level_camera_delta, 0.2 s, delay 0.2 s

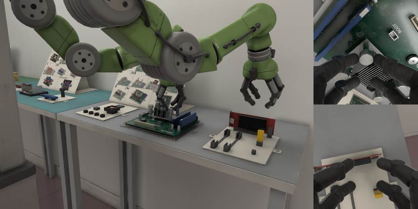R 338 172 741, 30 90 30, 71 0 -71, 30, tips 18 -23 147, 18 23 147, -18 23 147, -18 -23 147. L 52 231 887, -5 97 26, -98 0 -18, 18, tips 18 17 146, 18 -17 146, -18 -16 146, -18 15 146. Base. Camera 1192, 0 25 97, 100 -1 0

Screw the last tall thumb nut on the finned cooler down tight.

R500500500500500500501t500499500i500501500m500500500r500500500 L500500500500500500482t500476489i500533483m500531485r500469485 B500500500
